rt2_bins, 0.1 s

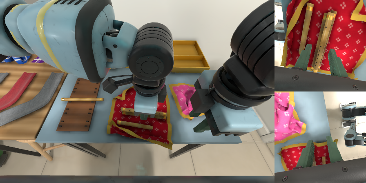R 351 -148 91, -1 1 -100, -100 0 1, 28. L 407 -23 40, 0 0 -100, 99 -12 0, 38. Base. Head 0 54. Camera 244 0 365, 58 0 -81, 0 -100 0

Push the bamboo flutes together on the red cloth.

0 128 128 128 128 128 128 189 128 128 125 128 128 128 168 128 128 128 128 128
